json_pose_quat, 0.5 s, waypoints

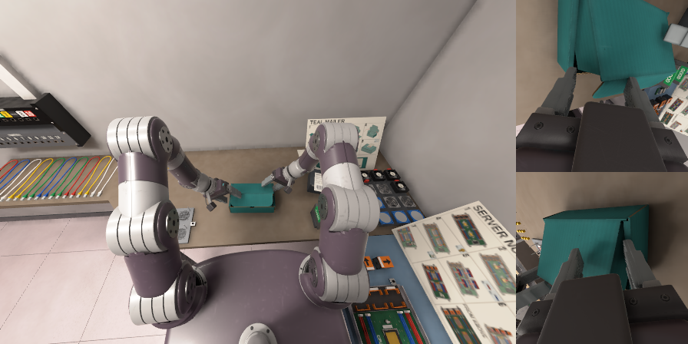R 471 -101 948, 10 61 -79, -7 -79 -61, 59. L 405 77 982, 8 -55 -83, -4 -84 55, 69. Base. Head -5 52. Camera 16 -7 1650, 61 -5 -79, -9 -100 0
{"right": {"position": [0.471, -0.101, 0.948], "rotation": [0.322, -0.945, 0.049, -0.036], "gripper": 0.059}, "left": {"position": [0.405, 0.077, 0.982], "rotation": [0.286, 0.957, -0.010, 0.045], "gripper": 0.069}, "base": [0.000, 0.000, 0.000], "head": [-0.086, 0.907]}

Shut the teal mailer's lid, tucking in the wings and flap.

{"right": {"position": [0.471, -0.100, 0.944], "rotation": [0.323, -0.944, 0.049, -0.036], "gripper": 0.060}, "left": {"position": [0.401, 0.077, 1.011], "rotation": [0.279, 0.959, -0.012, 0.044]}}
